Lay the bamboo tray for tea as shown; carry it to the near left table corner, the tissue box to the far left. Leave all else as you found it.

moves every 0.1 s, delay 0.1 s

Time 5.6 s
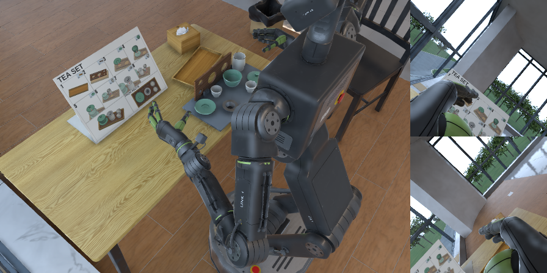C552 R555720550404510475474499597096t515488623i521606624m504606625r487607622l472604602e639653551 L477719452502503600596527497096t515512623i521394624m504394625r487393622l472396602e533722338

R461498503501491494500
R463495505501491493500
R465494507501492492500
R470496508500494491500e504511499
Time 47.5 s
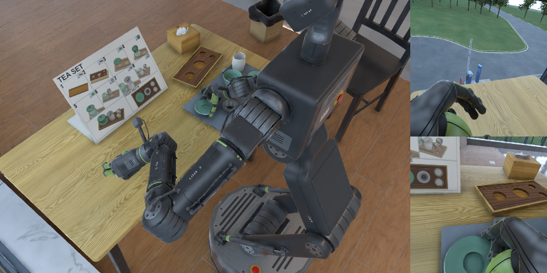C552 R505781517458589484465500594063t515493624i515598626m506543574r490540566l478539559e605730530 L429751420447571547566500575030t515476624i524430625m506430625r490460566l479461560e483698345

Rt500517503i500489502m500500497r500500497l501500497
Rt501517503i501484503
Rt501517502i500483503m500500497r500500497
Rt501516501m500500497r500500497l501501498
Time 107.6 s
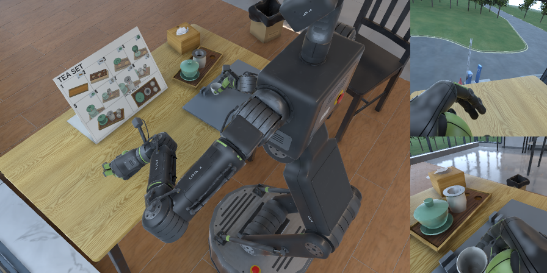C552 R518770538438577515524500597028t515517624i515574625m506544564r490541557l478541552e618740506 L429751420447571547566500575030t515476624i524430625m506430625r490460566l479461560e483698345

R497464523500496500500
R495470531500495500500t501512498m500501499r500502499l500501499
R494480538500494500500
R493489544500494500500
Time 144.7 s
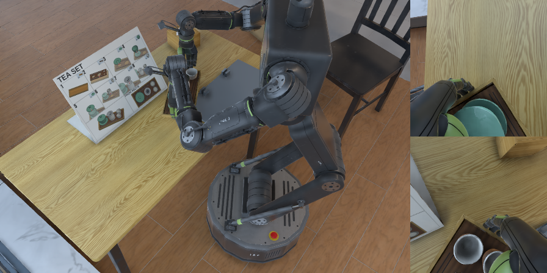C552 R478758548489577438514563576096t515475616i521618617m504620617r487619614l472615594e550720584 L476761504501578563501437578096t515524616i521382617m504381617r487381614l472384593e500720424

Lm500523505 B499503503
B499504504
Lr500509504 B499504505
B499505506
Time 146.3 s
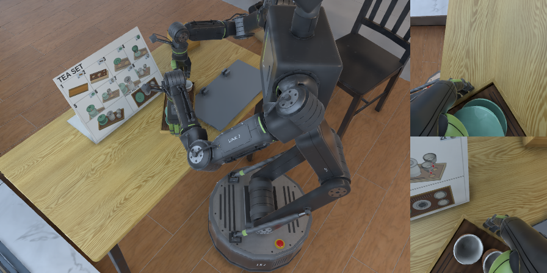C552 R473758527495577437507563577096t515475616i521618616m504619617r487619614l472615594e541720569 L475761483495578563493437577096t515524616i521382617m504380617r488380614l472384593e506720405

B498510512
B497511513
Rr501491503 Li500508503 B497510512
B498510511
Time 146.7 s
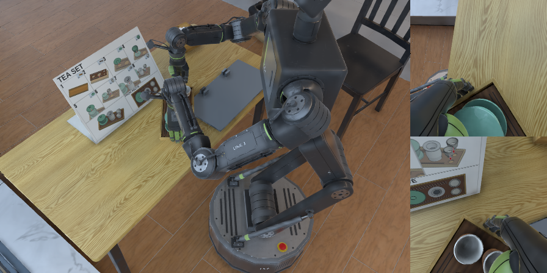C552 R471758518497577437504563577096t515475616i521619617m504620617r487620615l472615594e538720563 L475761475492578562491437577096t515524616i521382617m504381617r487380614l472384593e510720398

B498510511
Ri500492503m499475505r500491503 B498509511
B499508510
Li500507503 B499508509
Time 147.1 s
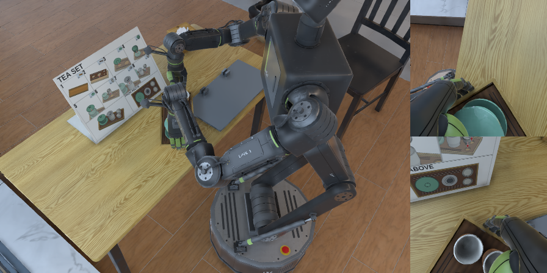C552 R470758510499577437501563577096t515475616i521619617m504620617r488620614l472615594e536720558 L476761467490578562488437577096t515524616i521382616m504381617r488381614l472384593e513720391

B498508509
B498507508
Ri499492503 B499506507
Lm499524504 B499505506
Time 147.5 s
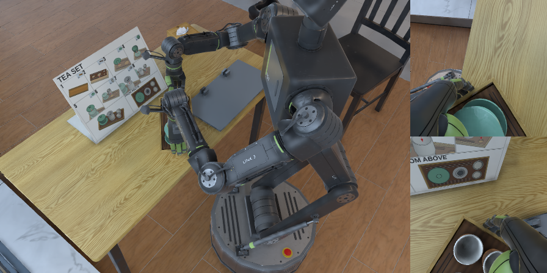C552 R470758504501577437499563577096t515475616i521618617m504619617r488619614l472615594e534720553 L476761461489578562486437576096t515524616i521382616m504381617r488381614l472384593e515720386

B499504505
B499503504
B500503503
Ri500493502 B500502502
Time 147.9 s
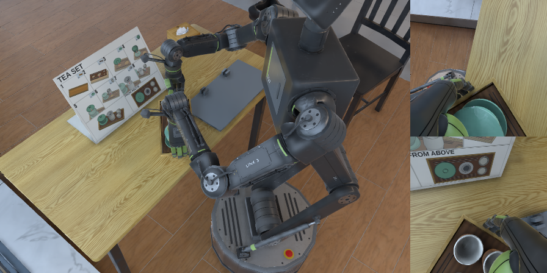C552 R469758501502577437498563577096t515475616i521618616m504619617r487619614l472615594e533720551 L477761457488578562485437576096t515524616i521382616m504381617r487381614l472384593e517720384

Lr500509503
Ri500493503 Lm499524505 B499505506
B496516519
B494525529
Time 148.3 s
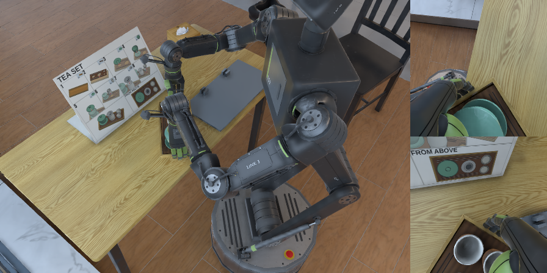C552 R469758499503577437497563577096t515475616i521618616m504619617r487619614l472615594e532720549 L477761456487578561484437576096t515524616i521382616m504381617r488381614l472384593e518720382

Li499506503 B495524528
B498514517
Ri500493503m500475504 B504499512
B514486520
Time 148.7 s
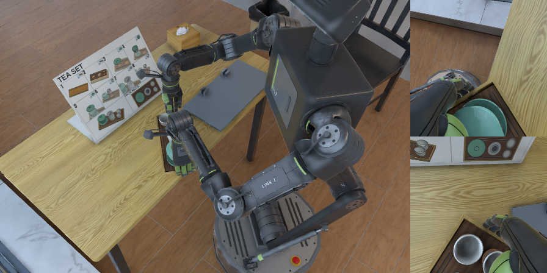C552 R469757479507578438491563577096t515475616i521618616m504619617r487619614l472615594e528720536 L480760436482577561478436574096t515524616i521381616m504380617r487381613l472384593e526720368

Rr500492503 Lm500525505r500509504 B526477536
Ri499494503 B535470550
Rm499475505 B542466561
Rr500493503 Li500507503 B546465566
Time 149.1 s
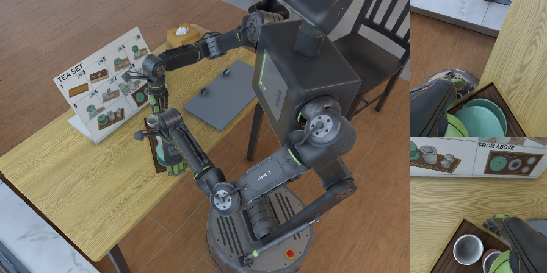C552 R454758477513577438484563576096t515475616i521618616m504619617r488619614l472615594e506720537 L469760436476578558471437572096t515524616i521381616m504381617r487381614l472384593e521719370

B546465565
B542467560
B535472552
B526479539
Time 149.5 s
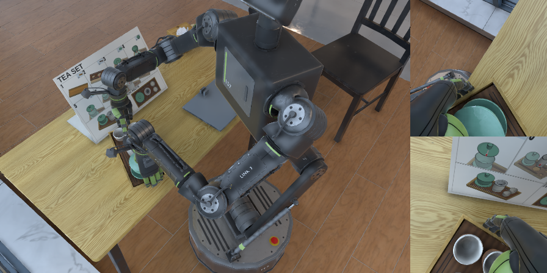C552 R425758460526577442470563571096t515475616i521618616m504619617r488619614l472615594e466720530 L448761423466578553457437565096t515524616i521382616m504381617r488381614l472384593e513720369

B515487522
hold
Ri500494503 Lm499526504r500509505
Rm499476505
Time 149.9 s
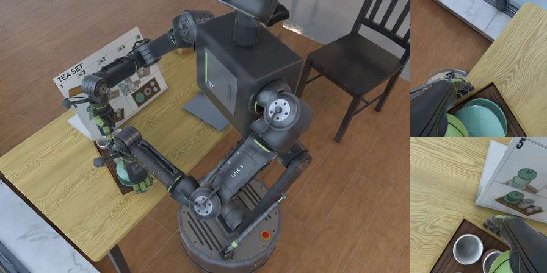C552 R415758453530577444464563569096t515475616i521618616m504619617r488619614l472615594e450720526 L440761417462578550452437562096t515524616i521382616m504381617r488381614l472384593e510720368

Rr500494503
hold
hold
Lr500509503
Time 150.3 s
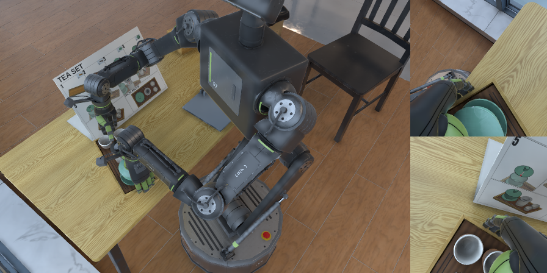C552 R416758453529577444464563569096t515475616i521618617m504619617r488620614l472615594e451720526 L442761417462578550453437562096t515524616i521382616m504381617r488380614l472384593e510720369

hold
Ri499494503m499475505
hold
hold
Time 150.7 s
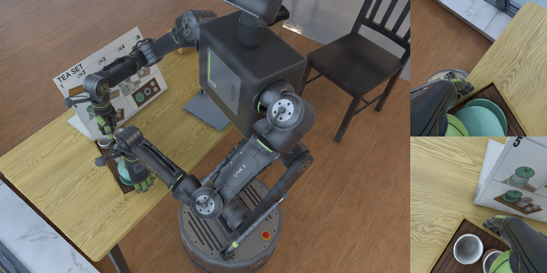C552 R416758453529577444464563568096t515475616i521619616m504620617r488620614l472615594e451720526 L441761417462578550453437562096t515524616i521382617m504381617r488381614l472384593e510720369

R506500486r500493504 L494496510
R504500481495498497500 L493496507505498504500r499508503
R499501475495496497500m500474505 L490497501505496504500m500525505
R494502468495495498500r500492503 L487498496505495503500
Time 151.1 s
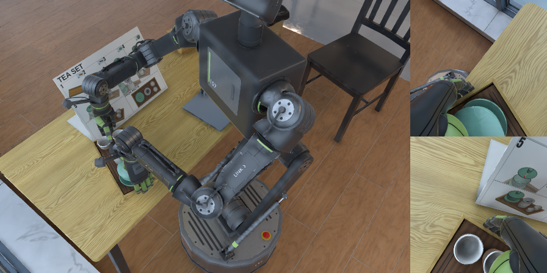C552 R415758452530577444463563568096t515475616i521619617m504620617r487620614l472615594e450720524 L441761416461578550452437561096t515524616i521382616m504381617r488381614l472384593e510720369

R491503463495494498500i500493502 L483498492504494503500
R489504460496493497500 L482499490504492504500r500508503
R488504459496493497500 L482499489504492504500
R488503458495493498500 L481499489505492504500i500506503
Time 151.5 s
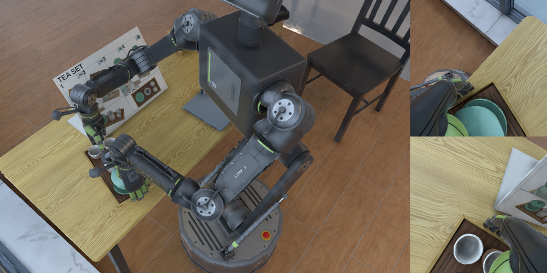C552 R407760441535577447458563565096t515475616i521618616m504620617r487620614l472615594e444720512 L436763408457578546447437557096t515524616i521382616m504381617r487381614l472384593e510719367

R489503458495493498500 L480499489505492505500
R489504458496493497500m499474505 L480499489504492505500
R490504458496493497500r500492503 L480498489504493504500m499526505
R490503459496493498500i499494503 L480498489504493504500
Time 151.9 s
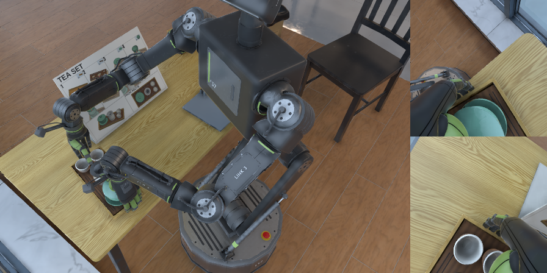C552 R398762428541577451451564560096t515475616i521618616m504619617r488620614l472615594e439717496 L431765398452578541441437550096t515524616i521381617m504381617r488381614l472384593e509717366

R491504460495493498500 L480499490503492505500
R492505461496493497500 L480500491503493505500r500508504e492493503
R497507467496495497500 L483503495504494505500
R501509473496497498500 L485505499504496505500
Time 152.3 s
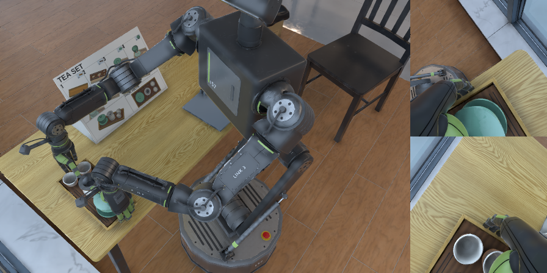C552 R390765416546577456445564554096t515475616i521618616m504619617r487619614l472615594e435711479 L425767389448578536436437545096t515524616i521382617m504381617r488381614l472384593e507715366

R507512481r500493503 L489507505
R510512486i500494503 L491507509503499505500i500506502
R511511489496500497500 L492506511
R512508489 L492503511503499504500
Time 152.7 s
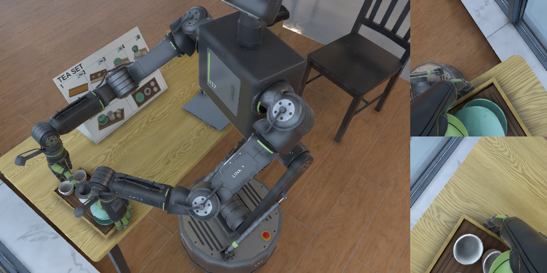C552 R387770411547577457443564552096t515475616i521618616m504619617r487619614l472615594e436708472 L423773386447577534435437542096t515524616i521382617m504381617r488381614l472384593e507715367

R512506489 L491500510
R512504489 L491499510r499507503
R512502489 L492498510
R512501489497500496500 L492498510
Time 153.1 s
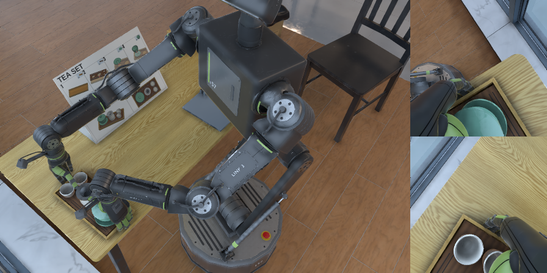C552 R387774411547577457443564552096t515475616i521618617m504619617r487619614l472615594e437708470 L423776386447578534434437542096t515524616i521382616m504381618r487381614l472384593e506716369

R512500489
hold
Rr500494503 Li500504502m500524505r500506502
Lm500523505
Lr500505502
R511499490 L493497510i500503502
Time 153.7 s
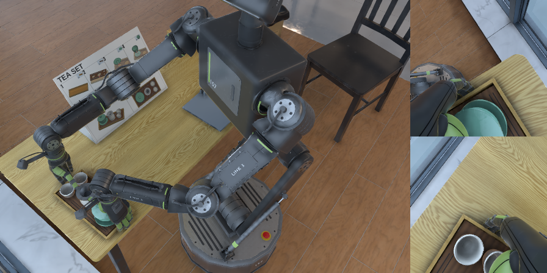C552 R387774411547577458443563552096t515475616i521618617m504619618r487619614l472615594e437708469 L423776386448578534434438542096t515524616i521383617m504382617r487382614l472384593e506716369

R510499491 L494496509
R508499493i499495502 L497496506m500522505r500505502
R505498495r500495502 L500496504
R502497498 L503496501i499502501r501503502
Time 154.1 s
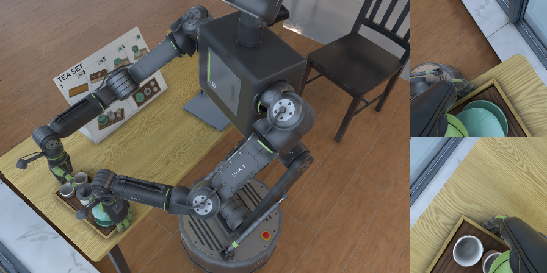C552 R386774412548577457443564552096t515475616i521616618m504616619r487617615l472615594e436707469 L424776386447577534435437542096t515524616i521384618m504384618r487383615l472384593e507716368

R500496500i500499501m500479503r501498500 L505495499m500519504
R498493502i501502499m500482502r501501499 L506491497i500498499m500517503r501500500
R497488504i501504498m500488501r500504498 L506487496i500497498m499513502r500496498
R497481504i501504498m500493501r500505498 L506480497m499509501
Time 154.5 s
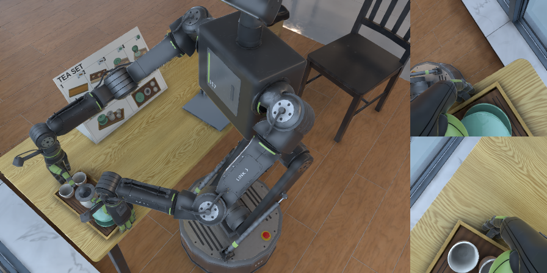C552 R384773413549575456444566550096t515475616i521615618m504605621r488615615l472615594e435705468 L427774384445576535436435541096t515524616i521384618m504392621r488385616l472384593e511718365

R497475504i500503499m500499500 L506474497i500498499m500504500r499496498e503494488
R497467505m500515497 L506468496m500488498e500490487
R497461504m500518496 L504462496m501484496
R498460503m500515497 L503461498m500486496
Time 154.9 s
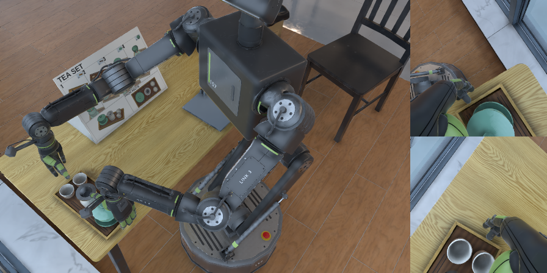C552 R382761414549574455445567550096t515475615i521619617m504608620r488619614l472615594e433703472 L429762383444575536437434540096t515524616i521381616m504392621r487381614l472384593e513716360

R500465502 L503464499m500492497
R501473501 L503473500
R501482501 L502482500
R501492501
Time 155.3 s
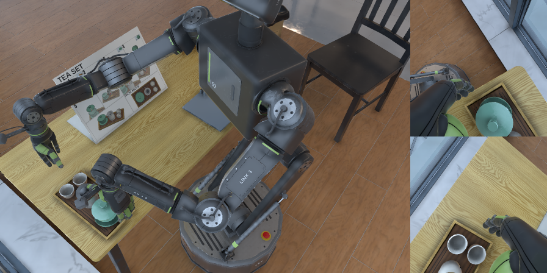C552 R381748415549574455445567550096t515475615i521619617m504618618r488619614l472615594e431700474 L429749382444575536437434540096t515524616i521381616m504381617r487380614l472384593e511712357

R501497500 L501497500
hold
hold
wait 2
R502496500
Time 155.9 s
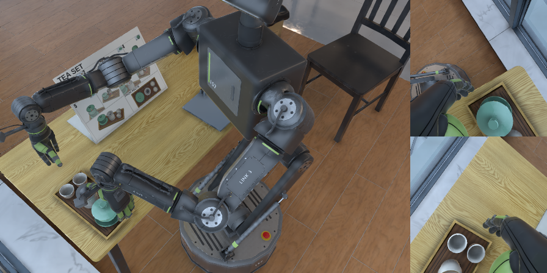C552 R381747415550574455445567550096t515475616i521619617m504618618r488619614l472615594e430699474 L429748382444575536437434540096t515524616i521381616m504381617r487380614l472384593e511711357

R502491500
R501484501e496491501
R501479501
R501476500
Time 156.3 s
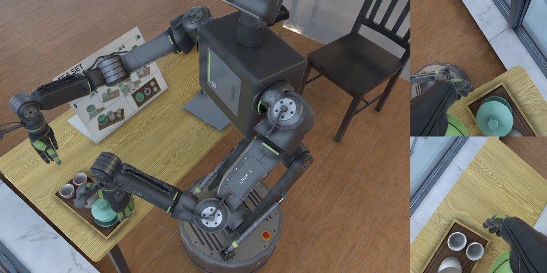C552 R381742415550574455445567550096t515475616i521619617m504618618r488619614l472615594e429698475 L429748382444575536437434540096t515524616i521381616m504381617r487380614l472384593e511711357

R502477500
R502482500
R502489500
hold
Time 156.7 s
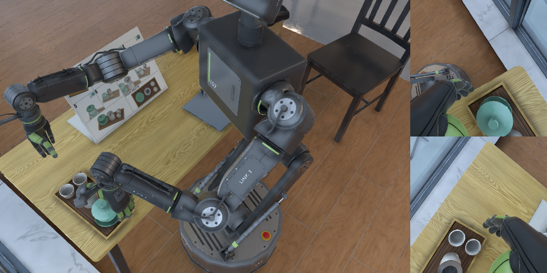C552 R381734415550574455445567550096t515475616i521619617m504618618r488619614l472615594e428694475 L429748382444575536437434540096t515524616i521381616m504381617r487380614l472384593e511711357

R501497500
hold
hold
hold
B496500494
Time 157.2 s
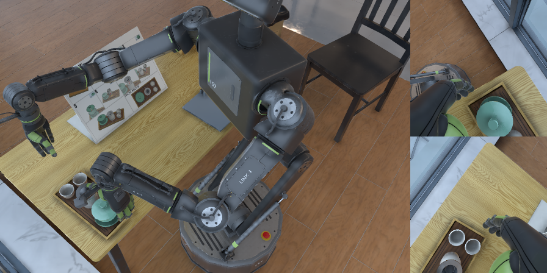C552 R381733415550574455445567550096t515475616i521619617m504618618r488619614l472615594e428694475 L429748382444575536437434540096t515524616i521381616m504381617r487380614l472384593e511711357

B489502482
R503498502 B480503469
B473504459
B466506449
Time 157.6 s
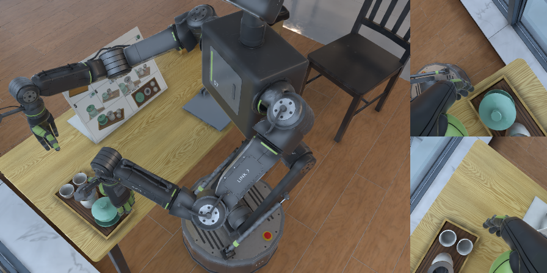C552 R383734424548574453448567553096t515475616i521619617m504618618r488619614l472615594e433694483 L429748389446575539439434543096t515524616i521381616m504381617r487380614l472384593e511711360

B461507439
B456508432
B454509428
B452510425
